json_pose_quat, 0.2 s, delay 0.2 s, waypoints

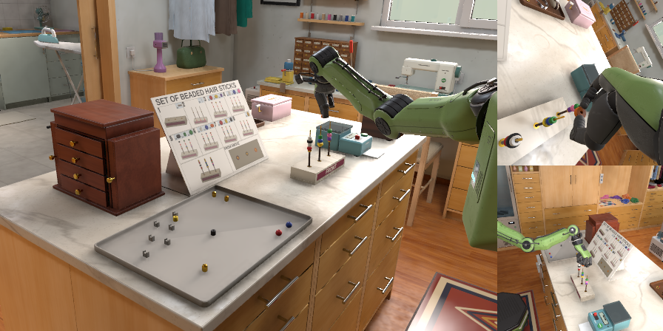R 456 -707 188, -25 -5 -97, 27 -96 -2, 5, tips 18 32 106, 18 61 107, 6 44 65, -10 42 58. Base. Camera 279 697 551, 27 -89 -36, -95 -31 4
{"arm": {"position": [0.456, -0.707, 0.188], "rotation": [0.006, 0.982, 0.139, -0.129], "gripper": 0.005, "thumb": [0.018, 0.032, 0.106], "index": [0.018, 0.061, 0.107], "middle": [0.006, 0.044, 0.065], "ring": [-0.010, 0.042, 0.058]}, "base": [0.000, 0.000, 0.000]}

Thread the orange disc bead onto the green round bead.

{"arm": {"position": [0.435, -0.767, 0.178], "rotation": [0.004, 0.997, 0.049, -0.053], "gripper": 0.000, "thumb": [0.018, 0.035, 0.104], "index": [0.018, 0.058, 0.106], "ring": [-0.010, 0.041, 0.058]}}
